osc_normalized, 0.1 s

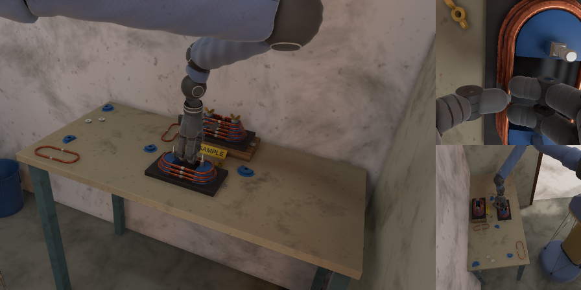R 565 -603 52, 7 -2 -100, -95 31 -7, 0, tips 0 -12 158, 15 10 159, -15 9 159. Base. Camera -435 -689 702, 86 0 -51, 5 -99 9

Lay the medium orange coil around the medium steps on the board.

[-0.001, 0.000, -0.009, -0.001, 0.020, -0.002, 1.00, 0.000, 0.000, 0.000, 0.000, 0.000, 0.000, 0.000, 0.000, 0.000, 0.000, 0.000, 0.000]
